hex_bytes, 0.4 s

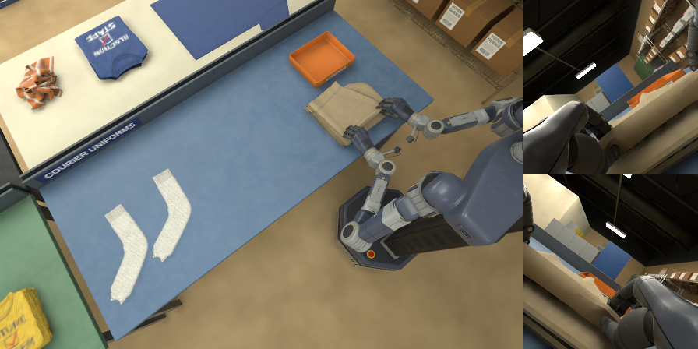R 538 1158 726, -53 71 46, -51 -70 50, 1, tips 20 45 121, 21 64 127, 4 60 126, -13 54 122, -27 55 109. L 388 1159 606, -34 71 62, 37 70 -61, 3, tips 16 -43 122, 19 -62 126, 4 -61 126, -13 -55 122, -28 -55 109. Base. Camera 2016, -1 94 33, 100 1 0

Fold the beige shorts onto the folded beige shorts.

8067E67DE7E37F37F0FFF7CE6BF89480A8CD84A7FE87A82C7FF8707FE7F984E8008008197E3800800800FFF7D69528AC80473984A7F57858287F87AF7FB7FF7B2800800800800
